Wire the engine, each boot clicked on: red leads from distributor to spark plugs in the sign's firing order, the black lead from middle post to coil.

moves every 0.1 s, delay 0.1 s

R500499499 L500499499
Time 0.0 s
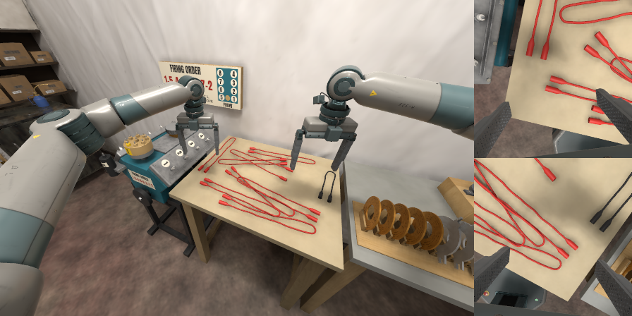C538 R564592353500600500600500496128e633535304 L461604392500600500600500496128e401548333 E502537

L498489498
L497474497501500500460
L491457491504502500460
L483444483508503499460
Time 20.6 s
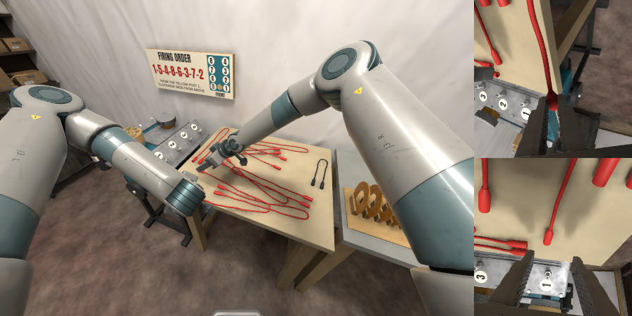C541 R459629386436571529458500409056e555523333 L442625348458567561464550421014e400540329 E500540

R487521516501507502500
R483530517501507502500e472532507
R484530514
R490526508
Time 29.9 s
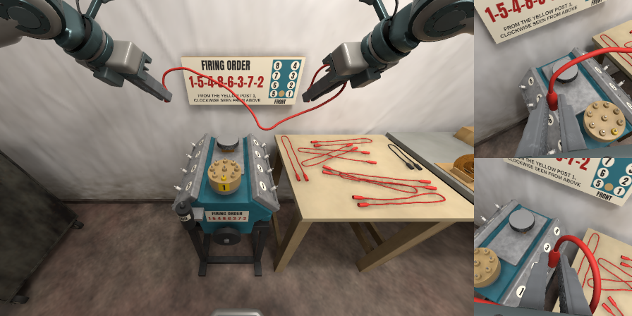C541 R550543365476570567594500534015e640499275 L449542365525571566594500465014e357519289 E500540

hold
hold
R485507500500498500500 L493506503499498499500
R469516502501495500500 L485513507497496497500
R449526505501492500500e474493533 L475522512496494495500
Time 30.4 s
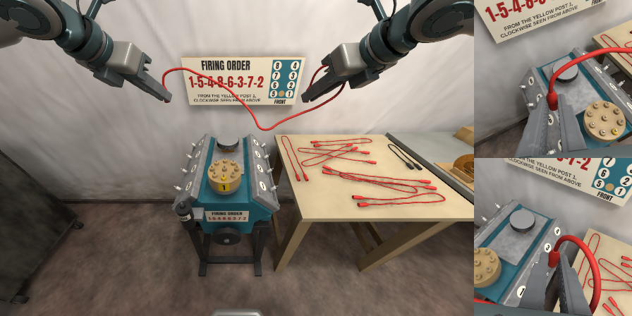C541 R547544365475570567594500535015e638499278 L448544366524571566594499467014e356520289 E500540

R436533506502490500500e466493542 L468528515495492494500
R427537507502488500500e459495548 L463533518494491493500
R424540506502487501500e454499552 L460535519494490492500
R423541506502487501500 L459536521494489491500
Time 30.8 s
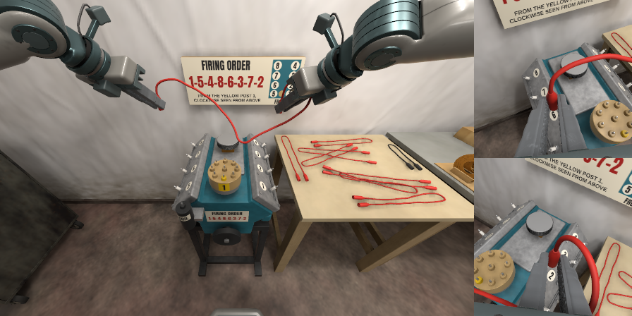C541 R530554367469569565590499544015e630497287 L439552370524573564596492474014e353525287 E500540

R424543506501487501500 L458537521495489491500
R427547507501488501500 L458537521495489490500
R431552509501489502500e448528556 L458537521495489490500
R439558512502491502500e453537554 L461534520496489490500
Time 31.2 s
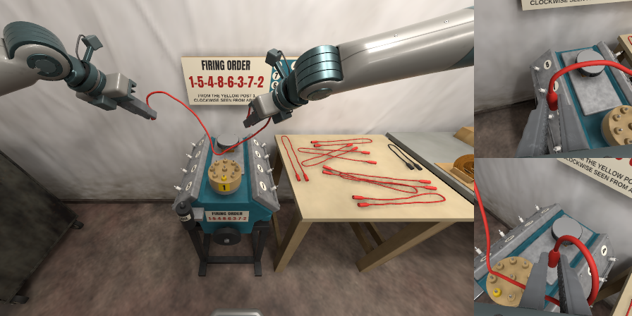C541 R504570370459568560582499557015e611501308 L425565378524575562597479488014e347536281 E500540

R449563514502493501500e457544550 L465531519497490491500
R462563515501495501500e466548543 L470526516498491492500
R473559514e472549536 L474522513499492493500
R482550513e481543527 L479518511499493494500
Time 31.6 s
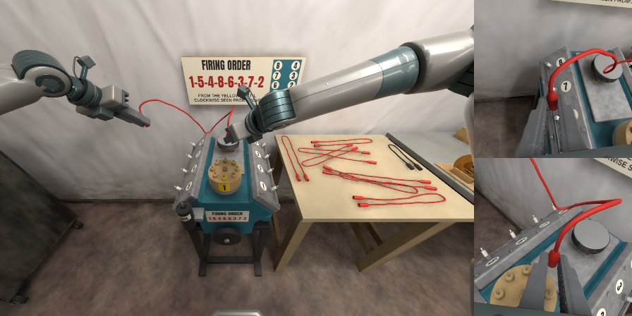C541 R490589375455568558579499562015e599513322 L414575384525574562595470498014e345542277 E500540

R489540510e486536520 L483515508500494495500
R494525506 L489509505
R498513502
R500504500
